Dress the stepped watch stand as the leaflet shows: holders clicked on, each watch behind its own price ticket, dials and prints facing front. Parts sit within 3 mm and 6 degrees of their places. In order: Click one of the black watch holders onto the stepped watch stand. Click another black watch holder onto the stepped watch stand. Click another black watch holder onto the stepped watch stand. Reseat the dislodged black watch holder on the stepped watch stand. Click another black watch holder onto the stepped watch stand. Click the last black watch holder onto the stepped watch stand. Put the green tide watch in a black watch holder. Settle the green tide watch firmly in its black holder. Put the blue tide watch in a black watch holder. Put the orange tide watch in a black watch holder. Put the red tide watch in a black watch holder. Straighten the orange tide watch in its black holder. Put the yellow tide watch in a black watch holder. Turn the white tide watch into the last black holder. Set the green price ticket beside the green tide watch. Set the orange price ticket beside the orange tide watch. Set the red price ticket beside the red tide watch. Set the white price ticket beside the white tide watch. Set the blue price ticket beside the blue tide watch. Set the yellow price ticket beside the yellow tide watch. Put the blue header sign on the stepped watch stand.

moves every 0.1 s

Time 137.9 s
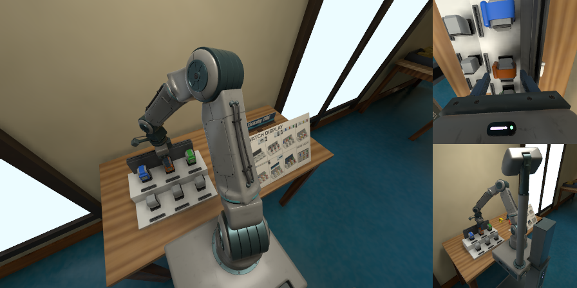C548 R438655360500600500457500590066e498541328

R515459508500509500500
R526474514500516500500e518489485
R539493521500523500500
R549506525500528500510
R554514527500531500500
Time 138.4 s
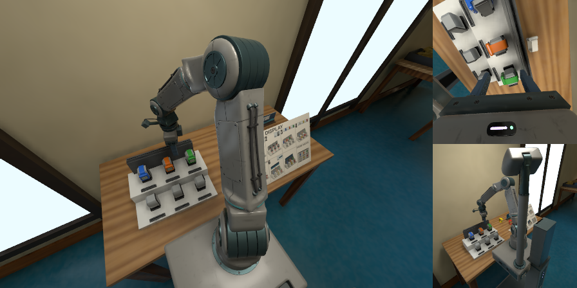C548 R452644368500600500486500599074e507535320

R555516528500533500500
R556517529500533500500
R556517529500532500500
R556518528500532500500
R555518528500533500500
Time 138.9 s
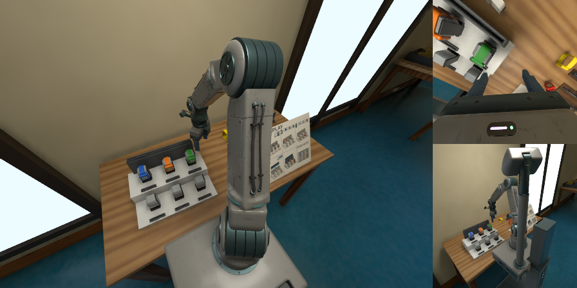C548 R481653383499600500542501591076e514537325

R555518528501532499500
R555518528501532499500
R556518528501532500500
R556518528500532500500e520517520
R556518528500532500500
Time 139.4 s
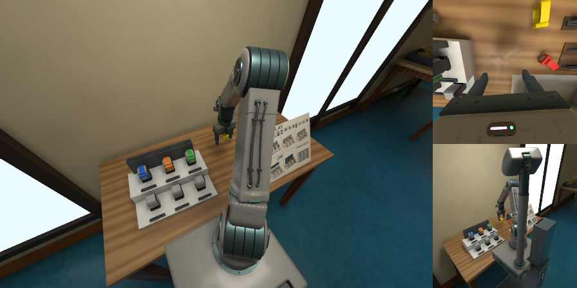C548 R509662398499600500585500553076e522544334

R555519528500532499500
R554521527501531499500
R551523526501530500500
R544524522501526500500
R536522517500521500500
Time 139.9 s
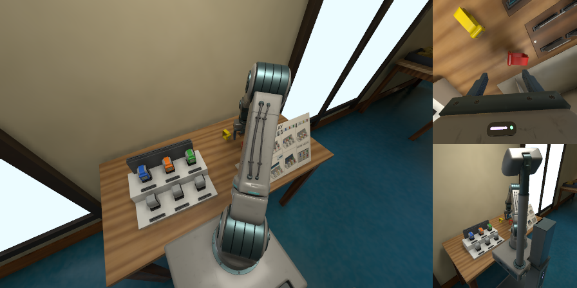C548 R535673412500600501600500502076e530556346

R523516512500513499500
R513510507501508499500
R505505503501503500500
hold
hold
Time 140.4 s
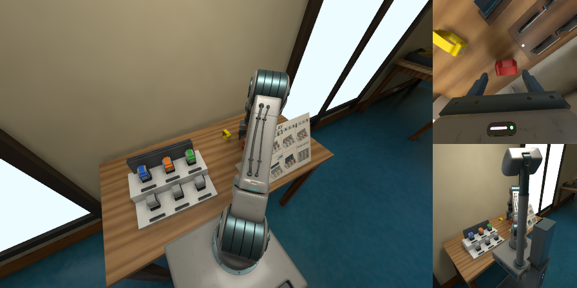C548 R542678415500600501599500488076e533561350

hold
hold
hold
R502509499499498500500
R503518499499496500500
R503527500499496500500
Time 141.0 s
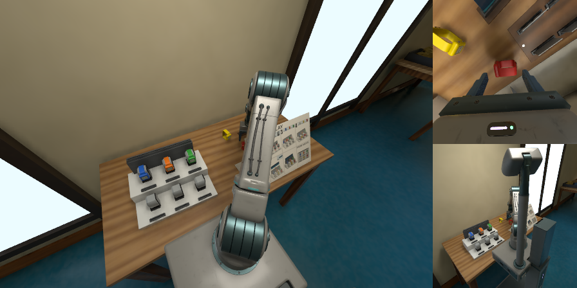C548 R542682415500600500600500491076e534563351

R501529500
R500528500
R500523500
R500515500
R500508499
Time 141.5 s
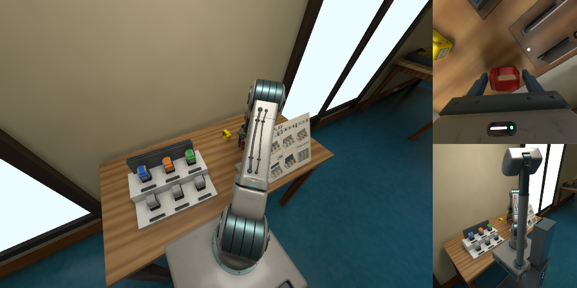C549 R543694415500600500600500493076e534571356

R500503500
hold
hold
R500499500500500500473
hold
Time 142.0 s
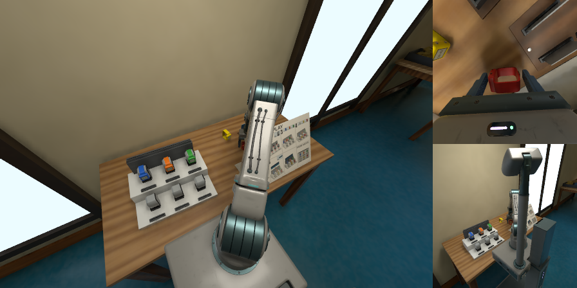C548 R543695415500600500600500493063e535571356

hold
hold
R500500500
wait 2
R500495500
R499488499500499500500
R497474497500498500500
